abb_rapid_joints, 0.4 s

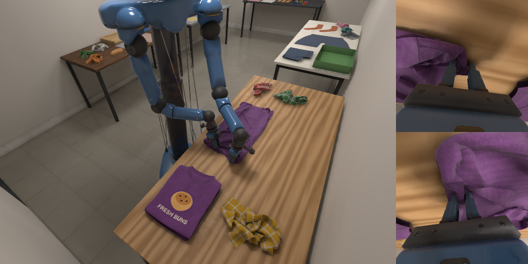R joints -46 3 88 -5 -76 19, 393 86 828, 25 14 -96, -48 88 0, 20. L joints -11 24 60 5 -90 -141, 538 108 823, -12 -6 -99, 48 -88 -1, 30. Torso joints 767. Base. Camera 1148 -416 1798, -66 32 -68, 47 88 -4
T_ROB_R: MoveAbsJ [-46.5,3.0,88.5,-5.1,-75.9,18.5], vmax, fine, tool0;
T_ROB_R: g_MoveTo 20.2;
T_ROB_L: MoveAbsJ [-11.0,24.2,59.6,4.7,-89.9,-140.5], vmax, fine, tool0;
T_ROB_L: g_MoveTo 30.4;
Set_torso [766.9];
Set_base [0.0,0.0,0.0];

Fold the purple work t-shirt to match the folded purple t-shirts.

T_ROB_R: MoveAbsJ [-46.5,3.0,88.5,-5.1,-75.9,18.6], vmax, fine, tool0;
T_ROB_R: g_MoveTo 23.2;
T_ROB_L: MoveAbsJ [-11.0,24.3,59.4,4.7,-90.0,-140.6], vmax, fine, tool0;
T_ROB_L: g_MoveTo 23.6;
Set_base [0.0,-0.1,0.0];
